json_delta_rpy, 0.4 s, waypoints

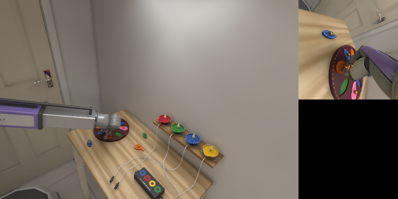R 670 -188 43, 35 11 -93, -30 95 0, 0, tips 16 37 121, 16 59 122, 7 33 70, -8 29 64, -17 31 57. Base. Camera 293 -934 825, 59 61 -53, 75 -66 8

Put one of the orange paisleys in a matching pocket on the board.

{"arm": {"position": {"x": -1.2, "y": 0.3, "z": -3.9}, "rotation": {"roll": 0.0, "pitch": -0.5, "yaw": 1.0}, "thumb": {"thumb_x": 2.3, "thumb_y": 13.6, "thumb_z": -5.7}, "index": {"index_x": 2.0, "index_y": -12.6, "index_z": -3.5}, "middle": {"middle_x": -0.1, "middle_y": -0.5, "middle_z": 0.4}, "ring": {"ring_x": -0.3, "ring_y": 0.3, "ring_z": -1.4}, "little": {"little_x": 0.5, "little_y": 0.0, "little_z": 0.8}}}
